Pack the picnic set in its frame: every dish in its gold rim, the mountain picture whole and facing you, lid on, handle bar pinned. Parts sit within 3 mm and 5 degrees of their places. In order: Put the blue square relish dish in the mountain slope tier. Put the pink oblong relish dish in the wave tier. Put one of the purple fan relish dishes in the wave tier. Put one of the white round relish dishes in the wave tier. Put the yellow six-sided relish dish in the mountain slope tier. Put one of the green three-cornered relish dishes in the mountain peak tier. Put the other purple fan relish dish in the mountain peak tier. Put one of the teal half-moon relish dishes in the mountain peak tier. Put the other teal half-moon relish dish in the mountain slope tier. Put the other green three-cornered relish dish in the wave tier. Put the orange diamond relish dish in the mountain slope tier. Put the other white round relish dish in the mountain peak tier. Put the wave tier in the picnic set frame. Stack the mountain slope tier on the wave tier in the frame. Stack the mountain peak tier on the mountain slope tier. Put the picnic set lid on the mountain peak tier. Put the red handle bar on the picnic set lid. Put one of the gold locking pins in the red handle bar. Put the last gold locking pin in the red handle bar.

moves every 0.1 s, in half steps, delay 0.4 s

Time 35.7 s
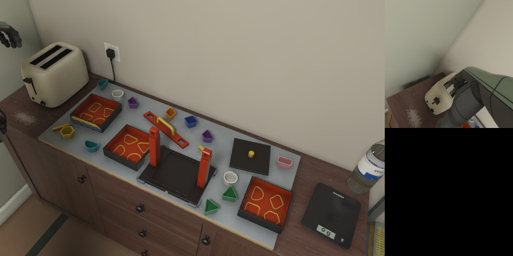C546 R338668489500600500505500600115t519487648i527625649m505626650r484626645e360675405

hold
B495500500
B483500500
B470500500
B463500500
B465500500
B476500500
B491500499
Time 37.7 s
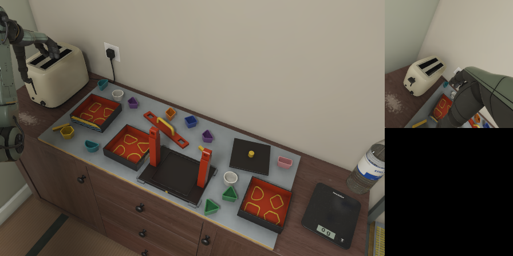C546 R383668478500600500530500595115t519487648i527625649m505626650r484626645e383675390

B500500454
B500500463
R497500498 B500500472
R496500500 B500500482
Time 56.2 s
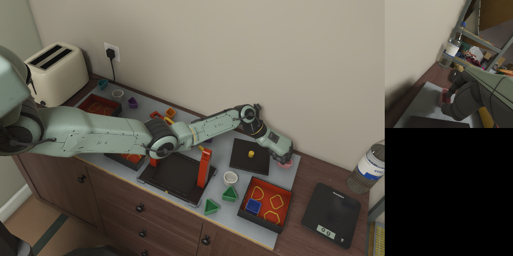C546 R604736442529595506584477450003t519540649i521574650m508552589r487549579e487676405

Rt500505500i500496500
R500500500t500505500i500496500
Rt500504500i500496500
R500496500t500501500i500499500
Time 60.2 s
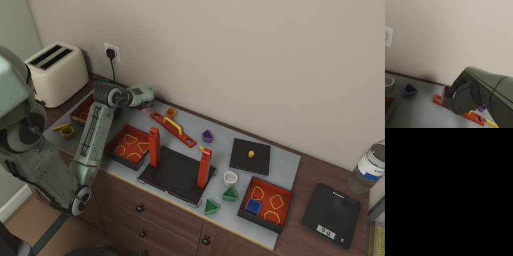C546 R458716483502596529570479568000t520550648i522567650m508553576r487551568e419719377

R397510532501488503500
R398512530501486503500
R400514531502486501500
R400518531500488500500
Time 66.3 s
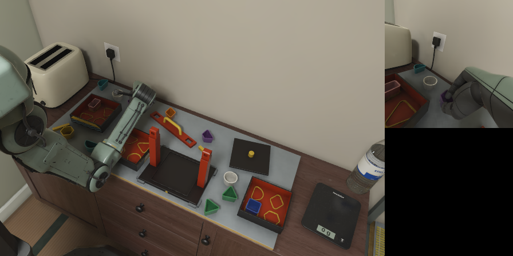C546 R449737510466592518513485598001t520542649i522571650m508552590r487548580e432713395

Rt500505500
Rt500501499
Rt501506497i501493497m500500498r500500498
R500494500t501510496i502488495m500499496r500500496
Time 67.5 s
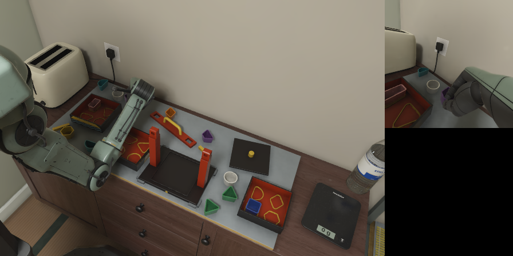C546 R443727508465592516504485599000t520547648i523564650m508552583r487548573e432713397

R409490449499462502500m500501497r500501497
R411498450499464502500
R413508451499464502500
R427520459499470502500t502511496m500501499r500502499
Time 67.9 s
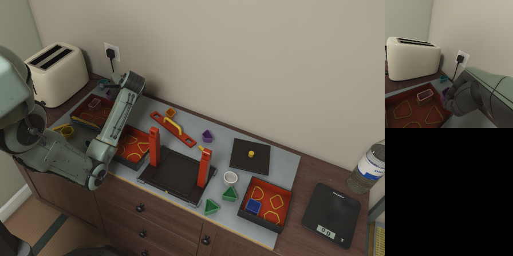C546 R424720498463593506478485596000t520547648i523564650m508552578r487549570e429714396

R456534476499482502500
R483536490499492502500
R495522497
hold
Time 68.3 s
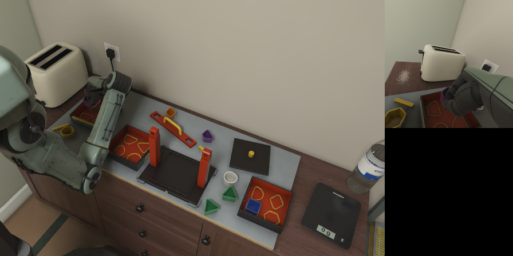C546 R406722487462593497455485588000t520547648i523564650m508553577r487551568e424715392

hold
hold
hold
R501516498503500502500
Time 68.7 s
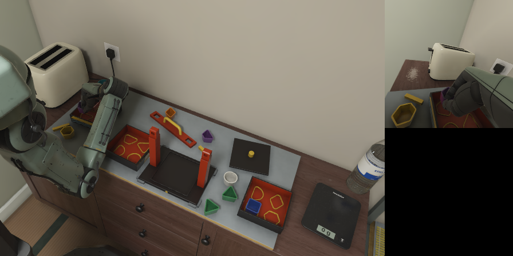C546 R404726486462592495452485586000t520547648i523564650m508554576r487552567e423716390

R502532497505500503500
R501540498
R500540500502502501500
R500532500
R501520498
R501508498
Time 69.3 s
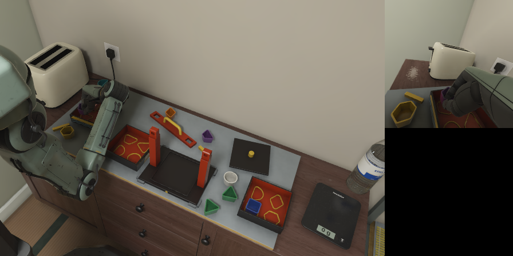C546 R404731486461592497452482586000t520547648i523564650m508554576r487552567e423717387

hold
hold
Rt501506498i501494498
Rt500499500i500499500
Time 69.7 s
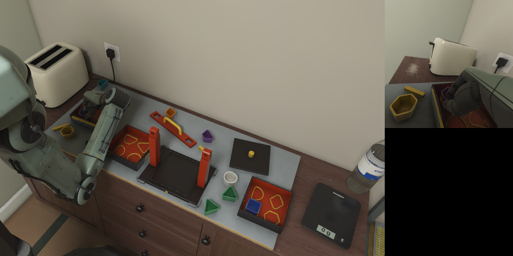C546 R404737486460592498453482586000t520547648i523564650m508554576r487552567e422718385

Ri500501500
hold
Rt500499500i500501500
Ri500501500
Rt500495500i499505500m500500501r500500501
Rt500495500i499506500m500501504r500498505
Rm500498508r500499506
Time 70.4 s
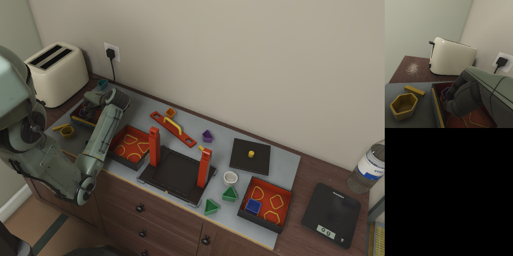C546 R404737486460592498453482586000t519545648i523566650m508554576r487552567e422718385

Rm500499505r500499506
Rm500497506r500499506
Rm500498505r500498505
Rm500499504r500498504
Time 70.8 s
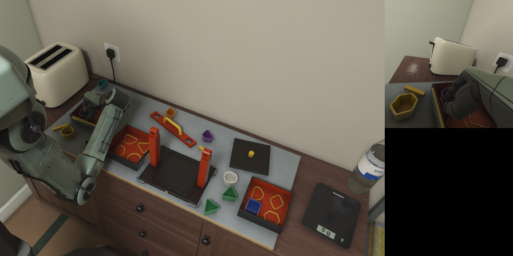C546 R404737486460592498453482586003t519541648i522571650m508554580r487550572e422718385

Rm500501502
Rm500501502
R500490500t500496501i499504500r500500501
R500470500m499501502
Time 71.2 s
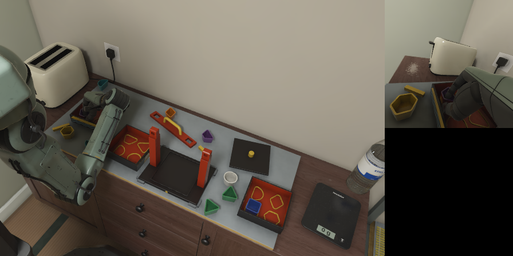C546 R404737486460592498453482586002t519540648i522572650m508551587r487548579e422718385

R505452512499502497500t500497500
R514444533500506491500
R525454558500510484500
R534474579498512478500
R537490590498514476500
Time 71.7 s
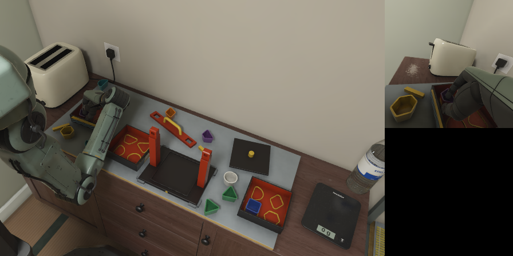C546 R404733486461592498453482586007t519537649i521575650m508552590r487548580e423717387

R540496591499516474500
R540498591497516473500
R542500592497516473500
R539506593499514474500
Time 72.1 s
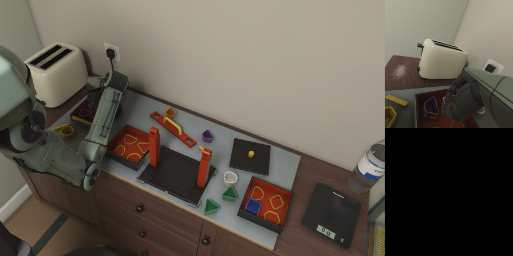C546 R411725500473596500458488590008t519536649i521576650m507553590r487548580e425711402

R539516591499514474500
R530528569498510478500
R516538537500506488500
R505534512501502494500
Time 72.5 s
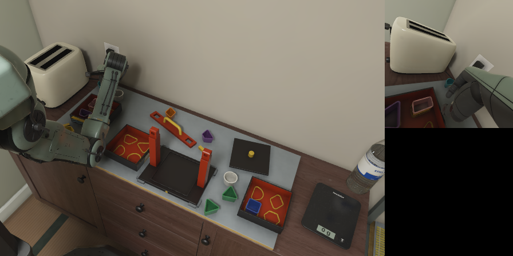C546 R421725520491600498467499594008t519536649i521576650m507553590r487548580e426702419

R502520501
hold
hold
hold
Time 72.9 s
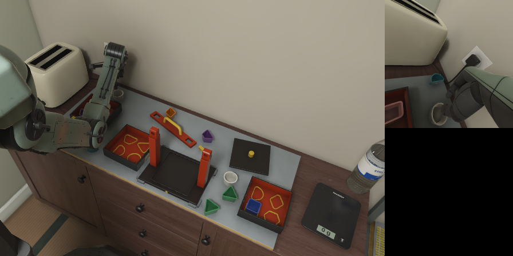C546 R426731532503600496473505596008t519536649i521576650m507553590r487548580e425697425

R500514500502500501500t500504500i500495500
R498528499t500505500i501494500
R499530497t500505500i501493500
R500524500t500504500i501494500
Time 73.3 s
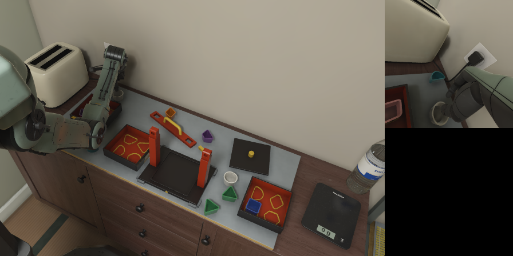C546 R427732533504600497473504596008t519536649i521576650m507553590r487548580e425698425

R500516500t500504500i501494500
R500508500t500504500i501494499
Rt500504500
Rt500502500i500497500
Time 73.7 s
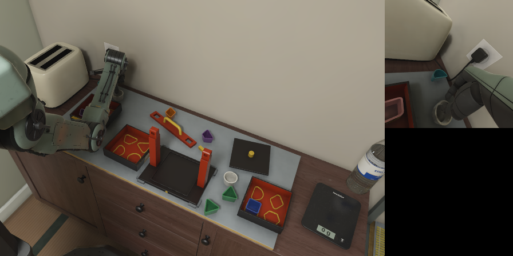C546 R426738532504600497473504596001t519541649i522569651m507553590r487548580e425699423

Rt500504499i500495499m501500499r500500499
Rt501508497i501490497m501499496r500500497
R501498498t501512496i502487495r500500496
R501486498m500500496
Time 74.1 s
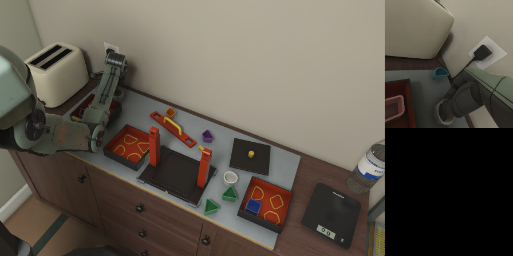C546 R426739532504600498473503596000t519545649i522564650m507553590r487548580e424699423

R499468497t501513496i502488496m500500496r500500496
R495448481500502500500m500500496
R489434462m500500496r500500497
R483438440i502487495m500500496r500501497
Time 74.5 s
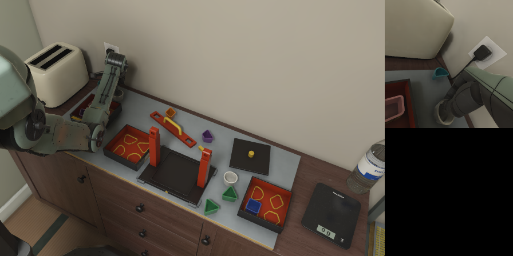C546 R426739532504600498473503596000t519545649i522562650m508552586r487548576e425699423

R480450425497502501500
R478466412497504501500t502513496m500500496r500501497
R476476408
R475486406497502501500m500501498r500501498
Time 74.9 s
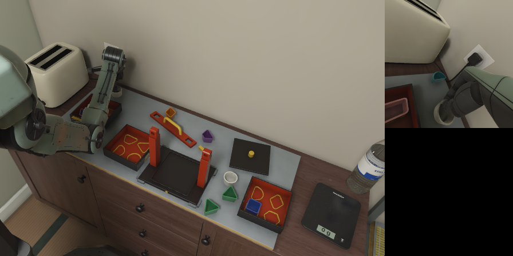C546 R425727527504600498474503597000t519546649i522562650m508552581r487548573e423702420

R475494406497504501500
R475506410m500502499r500502498
R479518419498502499500
R487530449
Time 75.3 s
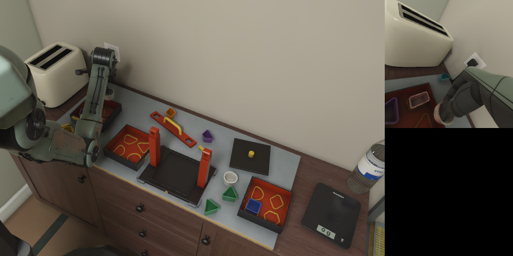C546 R420720508504600498476502597000t519546649i522562650m508552577r487550569e421710407

R494536478
R498526495497500501500
R500510500497500501500
hold
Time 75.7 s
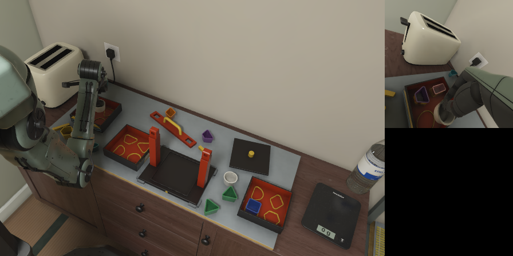C546 R415722489504600499479502598000t519546649i522562650m508554576r487552567e418716392

hold
R498516499498500499500
R497534501499500497500
R497542501499500497500
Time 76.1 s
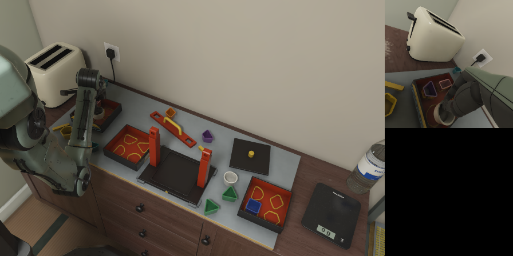C546 R415726488503600497479504598000t519546649i522562650m508554576r487552567e418716391

R500540500
R500530500
R501518498
R501508498
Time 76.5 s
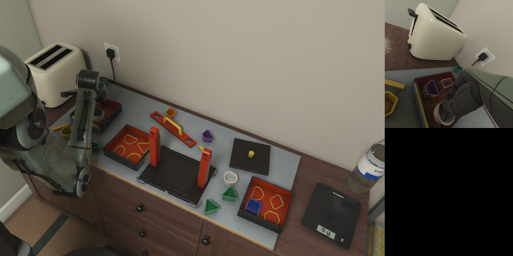C546 R414731488505600496479505598000t519546649i522562650m508554576r487552567e417717388

R500502500
hold
hold
Rt502510497i502491497
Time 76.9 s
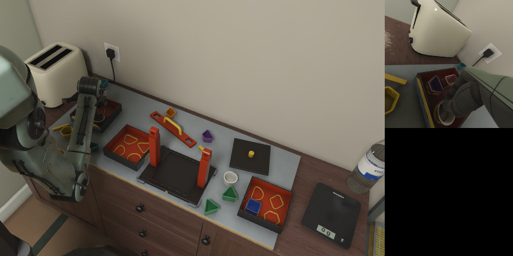C546 R414737488505600496479505598000t519546649i522562650m508554576r487552567e417718386

Rt501503499i501497499
Rt500499500i500501500
hold
Rt500499500
Rt500499500i500501500
